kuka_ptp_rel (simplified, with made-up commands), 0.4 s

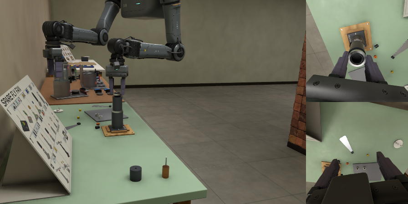R joints 29 -15 -24 68 0 -100 28, 541 22 259, 0 0 -100, 0 -100 0, 94. L joints -16 -1 3 116 -4 -100 -132, 333 255 192, -1 0 -100, 74 -68 -1, 41. Torso joints 625. Base. Camera 960 1319 438, -60 -76 -23, -79 61 3

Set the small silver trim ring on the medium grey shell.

R: PTP_REL {A1 -0.04, A2 0.02, A3 -0.01, A4 0.05, A5 0.00, A6 -0.02, A7 0.00}
L: PTP_REL {A1 -0.51, A2 -0.18, A3 0.23, A4 -0.97, A5 -0.16, A6 2.07, A7 -0.12}
L: GRIP(31.2)
